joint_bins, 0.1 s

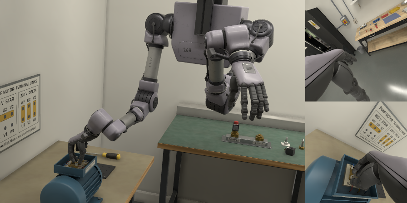R joints 6 1 79 -35 -91 100, 410 -388 226, -1 0 -100, -15 -99 0, 12, tips 15 33 125, 22 60 126, 5 60 125, -11 39 63, -27 39 56. L joints 42 -13 102 -36 -110 20, 565 263 599, 0 0 -100, -80 -61 0, 96, tips 15 12 123, 26 -105 124, 5 -106 125, -16 -106 122, -40 -102 103. Torso joints 719. Base. Camera 1638 436 883, -89 -37 -26, -40 91 7

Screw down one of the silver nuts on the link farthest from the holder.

117 131 140 134 149 96 35 128 128 128 128 128 128 128 128 128 128 128 128 128 128 129 128 128 128 128 128 128 255 128 128 128 128 128 128 128 128 128 128 128 128 128 128 128 128 128 128 128
